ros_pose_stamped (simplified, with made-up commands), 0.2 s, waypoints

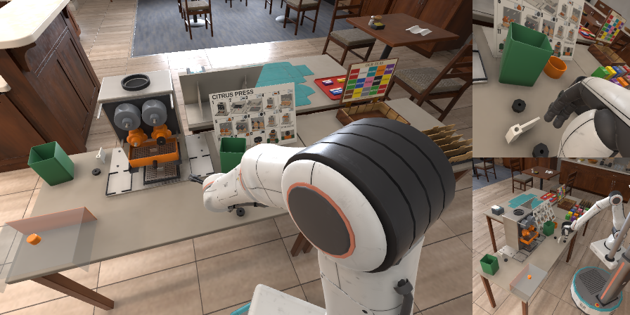R 444 338 91, 3 9 -100, 96 -27 1, 62, tips 21 25 177, 34 108 178, 9 108 178, -14 57 94, -30 55 84. Base. Camera 15 185 827, 63 23 -74, 34 -94 0
pose: {position: {x: 0.4437, y: 0.3381, z: 0.0906}, orientation: {x: -0.797, y: -0.602, z: -0.040, w: 0.026}}
gripper: {position: 0.0622}
thumb: {thumb_x: 0.0210, thumb_y: 0.0248, thumb_z: 0.1766}
index: {index_x: 0.0337, index_y: 0.1081, index_z: 0.1782}
middle: {middle_x: 0.0094, middle_y: 0.1084, middle_z: 0.1781}
ring: {ring_x: -0.0143, ring_y: 0.0568, ring_z: 0.0936}
little: {little_x: -0.0303, little_y: 0.0554, little_z: 0.0843}
base: {forward: 0.0000, left: 0.0000, turn_left: 0.000}

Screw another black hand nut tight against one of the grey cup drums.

pose: {position: {x: 0.4427, y: 0.3218, z: 0.0837}, orientation: {x: -0.776, y: -0.631, z: -0.004, w: 0.001}}
gripper: {position: 0.0624}
thumb: {thumb_x: 0.0211, thumb_y: 0.0245, thumb_z: 0.1766}
index: {index_x: 0.0337, index_y: 0.1074, index_z: 0.1781}
middle: {middle_x: 0.0093, middle_y: 0.1076, middle_z: 0.1780}
ring: {ring_x: -0.0144, ring_y: 0.0571, ring_z: 0.0933}
little: {little_x: -0.0300, little_y: 0.0559, little_z: 0.0835}
base: {forward: 0.0000, left: -0.0001, turn_left: 0.000}
